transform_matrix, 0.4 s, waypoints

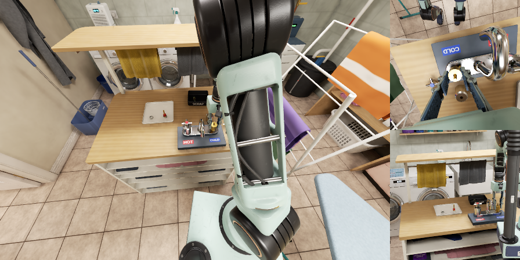R 462 108 89, 0 0 -100, -29 96 0, 34. Camera -7 146 645, 60 9 -80, 15 -99 0
matrix: -0.956 -0.294 0.003 0.462 -0.294 0.956 -0.002 0.108 -0.002 -0.002 -1.000 0.089; gripper: 0.034

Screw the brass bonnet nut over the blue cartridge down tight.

matrix: -0.956 -0.293 0.003 0.462 -0.293 0.956 -0.001 0.108 -0.002 -0.002 -1.000 0.090; gripper: 0.046
